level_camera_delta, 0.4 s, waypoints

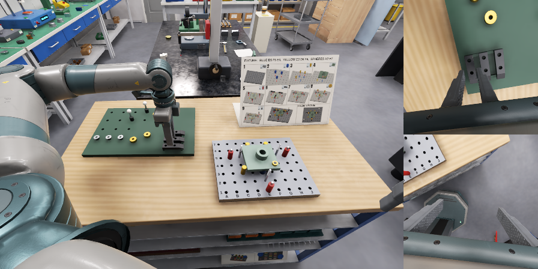R 429 358 127, 0 100 0, 86 0 -51, 128. L -117 508 484, 1 100 0, 4 0 100, 28. Base. Head 31 45. Camera 582, 0 71 71, 100 0 0

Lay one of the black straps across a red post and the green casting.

R500500500 L501537501501494501500 B500500500
